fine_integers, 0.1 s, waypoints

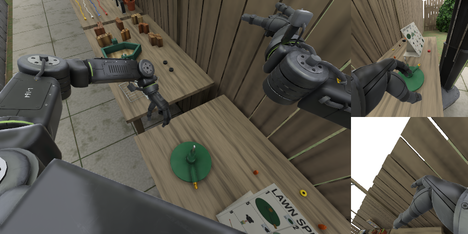R 568 -32 600, 68 73 1, 73 -68 5, 61, tips 13 -10 103, 13 89 104, 5 37 65, -9 33 60, -18 32 58. L 420 209 225, -51 4 -86, 8 100 0, 53, tips 13 -6 105, 20 -72 105, 5 -72 105, -8 -34 55, -18 -33 50. Base. Camera 122 24 769, 52 18 -83, 33 -94 0
56758,-3219,60021,-17232,-7974,-17778,6061,1269,-1050,10325,1308,8869,10396,516,3674,6480,-853,3325,6023,-1796,3163,5842,41990,20895,22471,-987,-25996,-269,5324,1322,-621,10483,1963,-7223,10537,540,-7188,10546,-834,-3418,5533,-1799,-3296,4989,0,0,0

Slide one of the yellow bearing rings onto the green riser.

56712,-3250,60042,-17218,-7972,-17788,6054,1252,-1034,10329,1355,8901,10425,490,3698,6238,-821,3368,5634,-1799,3251,5173,41953,20873,22490,-956,-25990,-190,5336,1378,-606,10481,1959,-7317,10537,452,-7242,10568,-836,-3420,5548,-1739,-3317,4987,-23,-31,-5
